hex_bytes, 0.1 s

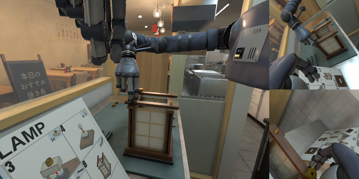R -5 144 463, 0 100 0, 9 0 -100, 30, tips 15 24 124, 23 69 126, 6 69 125, -10 40 66, -22 39 60. L -32 -4 152, 0 100 0, -5 0 -100, 20, tips 15 -29 124, 24 -65 125, 6 -64 125, -10 -40 66, -21 -39 60. Base. Camera 380, 1 24 97, 100 -2 0

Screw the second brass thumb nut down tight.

7FE810804800800800CB7800800800800800800800800800800800800800800800800800800800800800C97800800800800800800800800800800800800800800800800800800
